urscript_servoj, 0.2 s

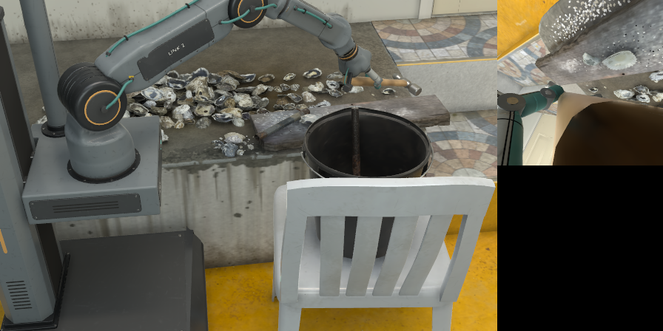R joints -27 66 58 6 21 -110, 768 386 596, 51 34 -79, -54 84 1, 15, tips 0 -32 146, 4 4 145, -6 6 144. Torso joints 254. Camera 294 -1275 1526, 6 81 -58, 100 -9 -2
servoj([-0.4788, 1.1564, 1.0160, 0.1104, 0.3722, -1.9225])
rq_move(229)
set_thumb([0.000, -0.032, 0.146])
set_index([0.004, 0.004, 0.145])
set_middle([-0.006, 0.006, 0.144])
set_torso([0.254])

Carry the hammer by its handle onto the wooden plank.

servoj([-0.4523, 1.2938, 0.8356, 0.2443, 0.3476, -2.0816])
rq_move(216)
set_thumb([0.000, -0.003, 0.133])
set_index([-0.026, -0.014, 0.116])
set_middle([0.020, -0.012, 0.120])
